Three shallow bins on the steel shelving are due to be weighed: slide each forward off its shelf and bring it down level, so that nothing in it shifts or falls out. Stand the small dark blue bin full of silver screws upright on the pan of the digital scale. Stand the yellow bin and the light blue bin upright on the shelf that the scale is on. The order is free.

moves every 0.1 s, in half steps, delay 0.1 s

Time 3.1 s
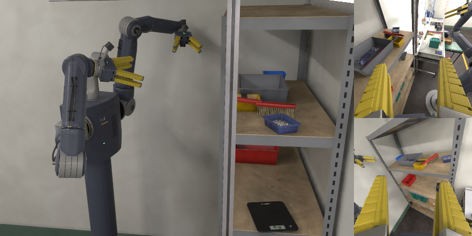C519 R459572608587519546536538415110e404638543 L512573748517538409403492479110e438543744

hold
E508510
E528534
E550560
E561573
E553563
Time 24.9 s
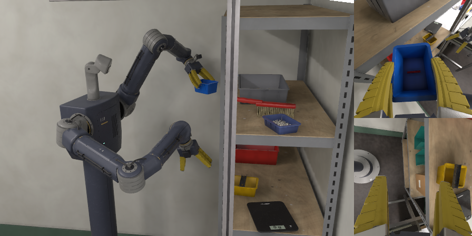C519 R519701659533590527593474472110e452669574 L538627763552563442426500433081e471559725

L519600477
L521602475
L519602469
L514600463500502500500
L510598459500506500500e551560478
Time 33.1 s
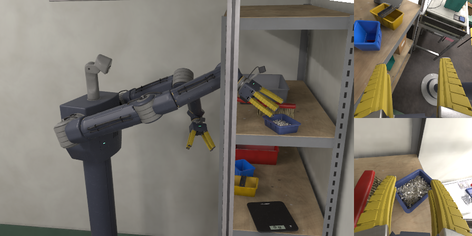C519 R594608590578550462457500410079e469612612 L528704718509564424407478471110e505605705

R506522498
R502514498
R502512498
R502512498502500502497
R502512498502500502508
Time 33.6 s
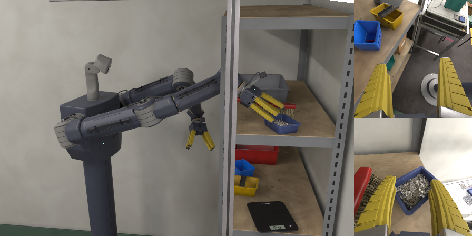C519 R595612590578550463457500410079e469615610 L528704718509564424407478471110e505605705

hold
hold
hold
hold
R496512500502498502500
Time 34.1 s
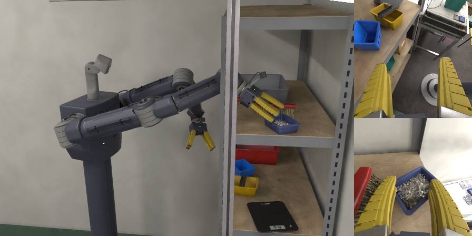C519 R595612590578550463457500410078e469615610 L528704718509564424407478471110e505605705

R486512505502496504500
R470512511504494506500
R455512516504492508500
R439512521504486508500
R429512525504478508500
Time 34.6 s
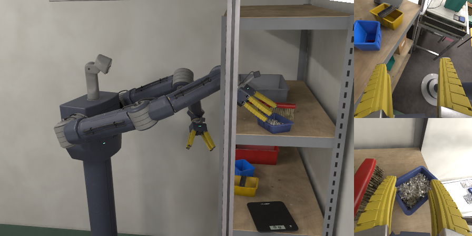C519 R587612593578553468462500408078e464614599 L528704718509564424407478471110e505605705

R425512527502476506500
R427512527502476506500
R435512525502478506500
R447512520502480506500
R465512516502486504500
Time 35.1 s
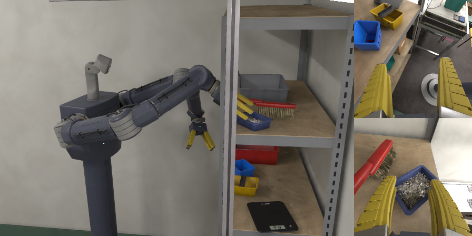C519 R568612600582556485482500402078e450616578 L528704718509564424407478471110e505605705

R478512509500492504500
hold
R498512502500498502500
hold
hold
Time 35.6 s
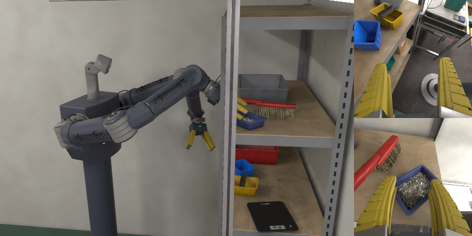C519 R564612601582556489487500401078e446616574 L528704718509564424407478471110e505605705

R500504500
R498494500
R494474502502504502490
R492456504502508502500
R494456508502514504500
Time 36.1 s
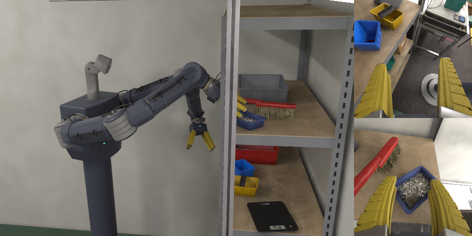C519 R563607602581558488484501401077e446612576 L528704718509564424407478471110e505605705

R500476504502512504500
R502492502500504502507
hold
hold
hold
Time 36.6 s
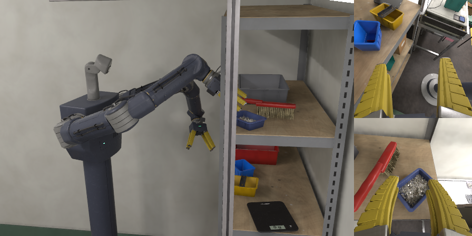C519 R563604602579559484480501402068e447608579 L528704718509564424407478471110e505605705

hold
R502500498500504502492
R504500500500506502500
R508498500502512504500
R512498497502520506532
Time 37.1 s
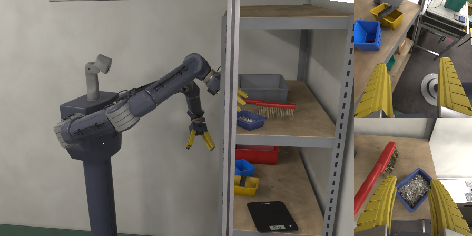C519 R563604602578560482476501403077e447607580 L528704718509564424407478471110e505605705

R516498497502526508500
R514496499502530510500
R510490498504534510500
R506486498504536510500
R500488500504536510500
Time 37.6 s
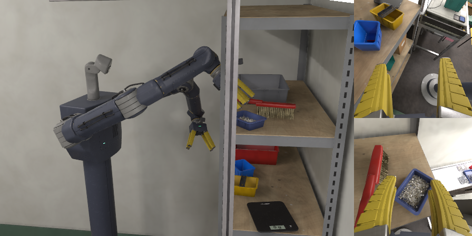C519 R567602601565567465451502413085e454600594 L528704718509564424407478471110e505605705

R496490502504534510500
R492500502506534510500
R490510504506534508500
R488518505504528508500
R490520504504522506500
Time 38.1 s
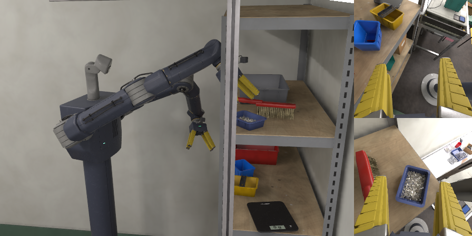C519 R565603602545575451426501433110e461594615 L528704718509564424407478471110e505605705

R494514504504516504500
R496510504502508504500
R498506502500504502500
hold
hold
